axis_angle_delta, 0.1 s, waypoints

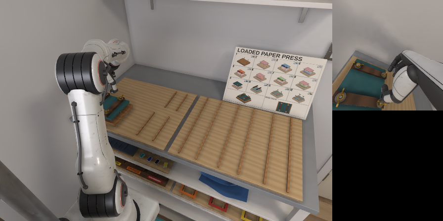R 554 392 123, 1 3 -100, 24 97 4, 32, tips 21 29 161, 22 103 162, 9 62 105, -14 57 93, -30 55 84. Base. Camera -103 -316 742, 66 36 -66, 44 -90 -5

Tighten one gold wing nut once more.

position: -2.4 -7.9 4.1; rotation: -0.04 0.02 -1.00 24.5; gripper: 3.6; thumb: -0.2 -0.2 0.4; index: -0.1 0.4 0.5; middle: 0.0 0.0 0.0; ring: 0.0 0.0 0.0; little: 0.0 0.1 -0.1
base: 0.0 0.0 0.0
